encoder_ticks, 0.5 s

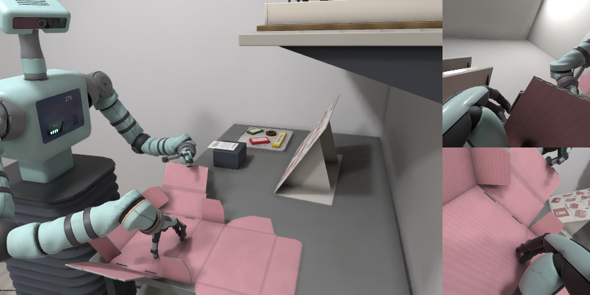R joints 36 36 -23 88 96 -86 -18, 505 -170 13, 2 3 -100, 34 94 3, 78, tips 15 -7 102, 18 89 104, 3 78 105. L joints 20 23 -19 102 109 -39 -56, 489 37 125, 42 -73 -53, -26 46 -85, 30, tips 13 -9 91, 13 -67 91, 5 -37 63. Torso joints 276. Base. Camera 842 -782 578, -26 88 -39, 96 27 -3
2452,2461,1790,3053,3140,1066,1839,78,15,-7,102,18,89,104,3,78,105,2275,2305,1837,3214,3286,1608,1416,30,13,-9,91,13,-67,91,5,-37,63,276,0,0,2048

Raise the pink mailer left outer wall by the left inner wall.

2457,2456,1776,3034,3131,1057,1842,81,13,-8,103,18,89,104,5,83,109,2344,2256,1744,3223,3062,1707,1575,28,14,-12,90,13,-67,91,6,-36,63,275,0,0,2048
